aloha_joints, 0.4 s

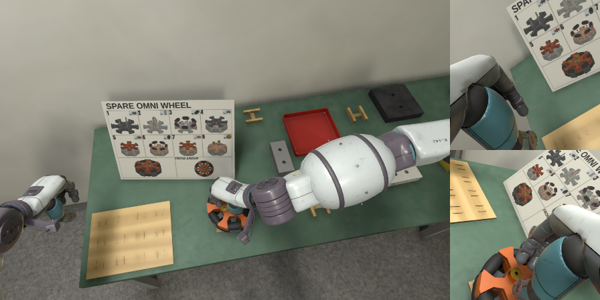R joints 136 33 -103 122 57 -63 73, 657 68 904, 4 2 -100, 89 46 4, 24, tips 21 36 154, 34 80 154, 9 81 155. L joints 149 73 -110 97 91 -56 12, 780 469 990, 0 0 -100, -97 24 0, 14, tips 21 -34 153, 23 -82 155, 8 -54 93. Torso joints 316. Base. Camera 397 148 1687, 48 -16 -86, -36 -93 -3
[2.607, 1.275, -1.920, 1.699, 1.585, -0.983, 0.201, 0.11, 0.021, -0.034, 0.153, 0.023, -0.082, 0.155, 0.008, -0.054, 0.093, 2.373, 0.575, -1.792, 2.138, 0.990, -1.104, 1.280, 0.21, 0.021, 0.036, 0.154, 0.034, 0.080, 0.154, 0.009, 0.081, 0.155, 0.316, 0.000, 0.000, 0.000]

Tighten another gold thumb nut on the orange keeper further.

[2.592, 1.275, -1.907, 1.698, 1.580, -0.984, 0.202, 0.12, 0.021, -0.034, 0.153, 0.023, -0.082, 0.154, 0.008, -0.054, 0.093, 2.387, 0.663, -1.828, 2.066, 1.311, -0.768, 0.580, 0.21, 0.021, 0.036, 0.153, 0.034, 0.080, 0.155, 0.009, 0.081, 0.154, 0.318, 0.000, 0.000, 0.000]
